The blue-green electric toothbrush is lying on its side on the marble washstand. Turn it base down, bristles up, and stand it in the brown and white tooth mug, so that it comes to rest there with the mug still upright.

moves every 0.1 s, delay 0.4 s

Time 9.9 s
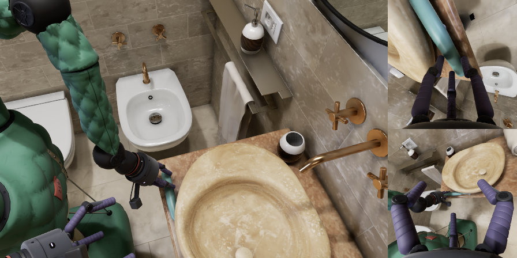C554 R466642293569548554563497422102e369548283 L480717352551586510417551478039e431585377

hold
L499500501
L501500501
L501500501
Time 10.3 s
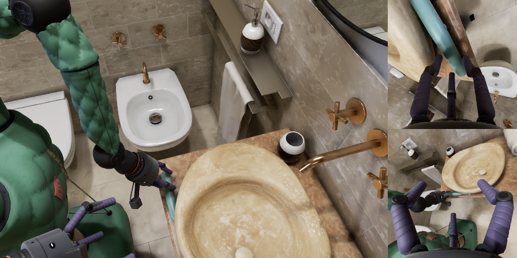C554 R466642293569548554563497422102e369548283 L480717352550586510417551477047e431585377

hold
hold
L499499501500500500460
L499499501500500500460
L499499501500500500460
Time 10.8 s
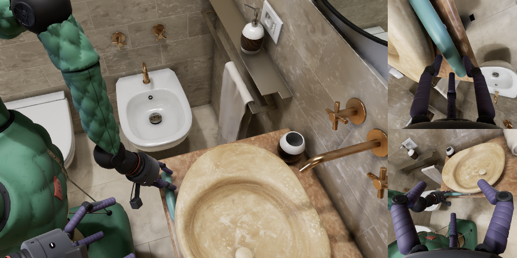C554 R466642293569548554563497422102e369548283 L480718353550586510417551477047e431586378

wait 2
L499498500500500499460
L499498500500500499490
L499498500500500500490
L499498500500500500490
hold
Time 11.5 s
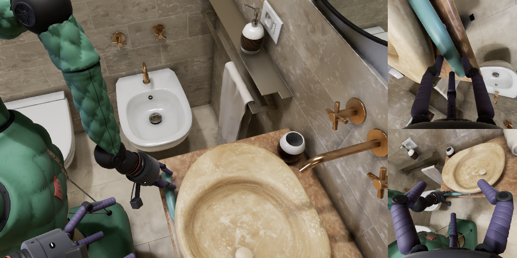C554 R466642293569548554563497422102e369548283 L480718353550586510417551477042e431586378

hold
hold
hold
hold
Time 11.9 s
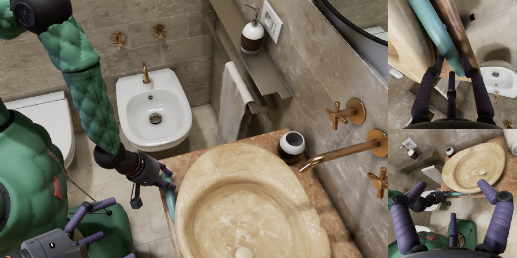C554 R466642293569548554563497422102e369548283 L480718352551586510417551478041e431586377

L495496500499504500500
R500499501 L492492498497509499500
R506501505502499501500 L491484497491511498500
R514504511505498503493 L492476497485510497500
R527508518509496505500 L498468499480506496500
R537511524512495507488 L504465500477501496500
R544514528514494508500 L511464502476496495500
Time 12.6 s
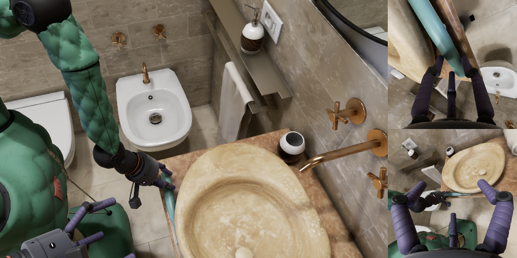C554 R466642293569548554563497422102e369549283 L479717352551586506416551481041e430584380

R547515531514494508486 L517466504476492496500
R547515532515494508500 L522468507477489496500
R547515533515495508495 L525470508478487496500
R547515533515495508500 L528472509479485496500
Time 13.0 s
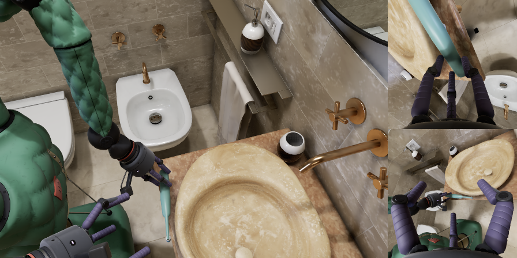C554 R475645298564547561566508425096e382551273 L479708351555582486417551476041e424578391

R547515534514495508497 L530475510480484496500
R547514534514495507500 L533477510481483496500
R546514535513495507496 L534479511482483497500
R545514536513495507500 L536481511482482497500
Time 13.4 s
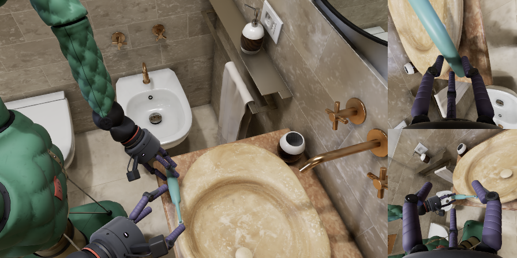C554 R490650308555542572569526432081e403558266 L486699353561575474424546454041e421575399

R544514537513495507497 L537482512482482497500
R543514538512496506500 L539484513482482497500
R543514539512496506500 L540486514482482497500
R541514541510497505500 L541489514483481497500
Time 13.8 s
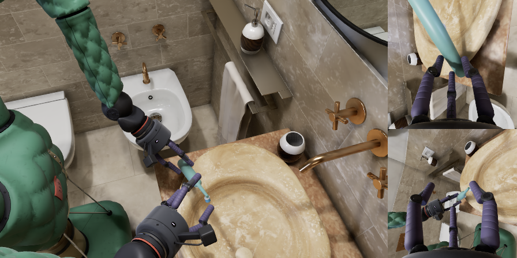C554 R506656320546534582570543443074e422567265 L498692356569566471437536431041e421576402

R538514543509497505497 L541491514483481497500
R531511541507498503500 L538493513485483498500
R523509536505499502500 L532494511488486498500
R514505524 L521496508492491498500
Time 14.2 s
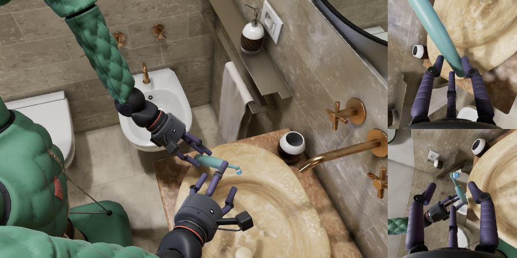C554 R519660330541527587569553451071e438579269 L509688360575560473451524416041e423579403

hold
L503498502498498499500
hold
hold
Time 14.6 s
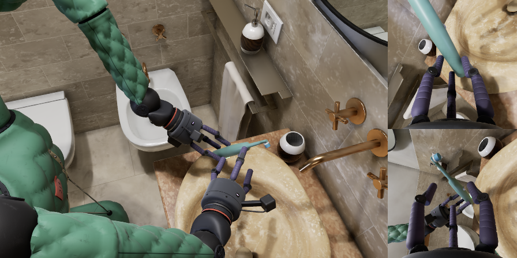C554 R528665342537522590568559457068e448587274 L521687363581555478467511406041e426583402

hold
hold
R498498501
R497496501
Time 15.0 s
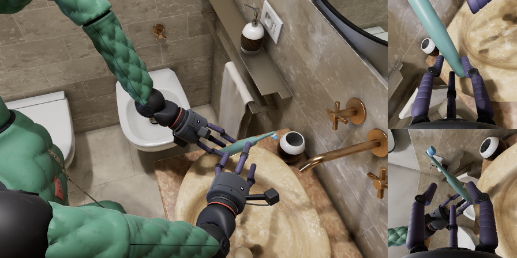C554 R530665344537522590568560457068e448587275 L523686364582554479470509405041e427583402

hold
hold
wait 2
R505504518
R511510533500500499500
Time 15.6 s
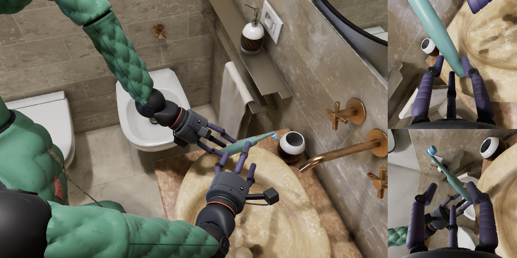C554 R529665344537522590568560457068e448587275 L523686364582554479470509405041e427583402

R514512543
R513510539
R508505526
R504501514 L498497500
hold
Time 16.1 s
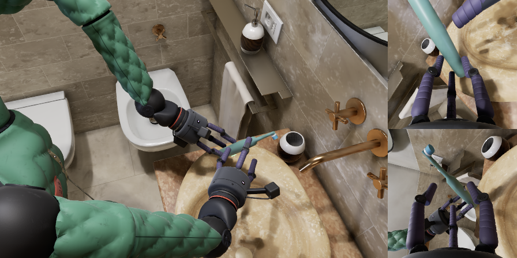C554 R532667351537522590568560458068e451590279 L523686364582554479470509405041e427583402

R499499502500501500460
R499499501500500500460
R498499501500500500460
hold
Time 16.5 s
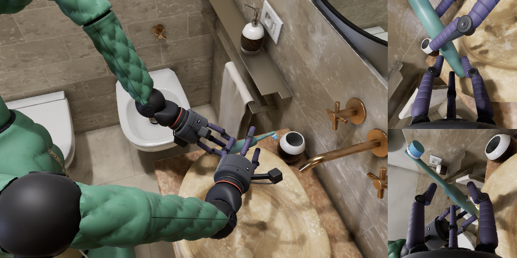C554 R535669358537521590569559458068e454592283 L523686364582554479470509405041e427583402

hold
R499498501500500500460
R499498501500500500460
hold
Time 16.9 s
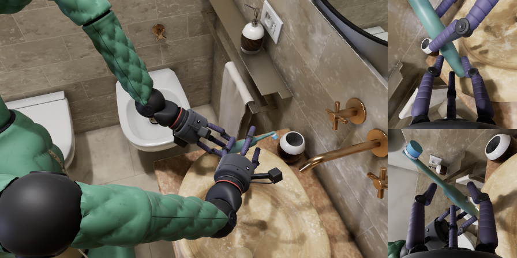C554 R535669358538521590568559457058e454593283 L523686364582554479470509405041e427583402

hold
hold
hold
hold
